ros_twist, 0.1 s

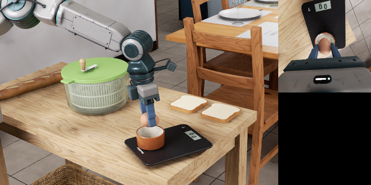R 632 400 102, 5 8 -100, 86 -51 0, 41. Camera 1407 -513 689, -61 69 -39, 76 64 -6

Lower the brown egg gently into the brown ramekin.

twist: {linear: {x: 0.002, y: 0.005, z: -0.032}, angular: {x: 0.00, y: 0.00, z: 0.00}}
gripper: {position: 0.040}
